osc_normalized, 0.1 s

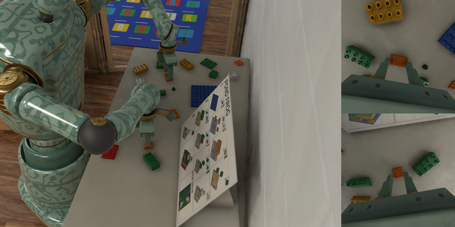R 456 -91 779, 0 -1 -100, 24 -97 0, 30. L 449 301 766, 0 0 -100, 48 -88 0, 46. Base. Camera 705 -922 1790, -14 69 -71, 98 20 0

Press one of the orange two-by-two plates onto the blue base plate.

[0.000, 0.000, 0.000, 0.000, 0.000, 0.000, 0.45, -0.001, 0.000, -0.011, 0.000, 0.000, 0.000, 0.17, 0.000, 0.000, 0.000]
